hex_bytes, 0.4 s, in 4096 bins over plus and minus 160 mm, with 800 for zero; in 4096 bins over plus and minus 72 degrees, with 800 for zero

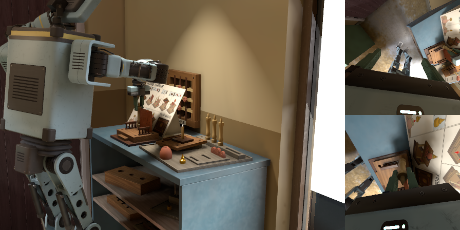R -178 462 2339, 0 100 1, 85 0 53, 23. L -549 189 2414, 0 100 0, 99 0 -17, 110. Base. Camera 610, 0 21 98, 100 0 0

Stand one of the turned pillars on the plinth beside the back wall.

7FC7FE84C800800800FFF800800800800800800000800800800
